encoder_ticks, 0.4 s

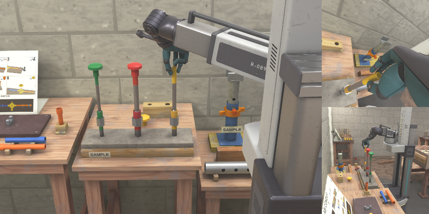R joints -53 99 110 -38 -99 86, 494 407 1089, 0 -1 -100, 78 -63 0, 19, tips 15 30 121, 24 64 122, 6 64 122, -8 30 74, -17 31 65. Torso joints 695. Base. Camera -830 449 1566, 90 1 -43, 0 -100 -2
1444,3177,110,1619,921,3024,19,15,30,121,24,64,122,6,64,122,-8,30,74,-17,31,65,695,0,0,2048

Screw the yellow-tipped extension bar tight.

1509,3193,31,1797,1237,2477,21,15,29,122,24,65,123,6,66,123,-8,31,77,-18,32,69,695,0,0,2048
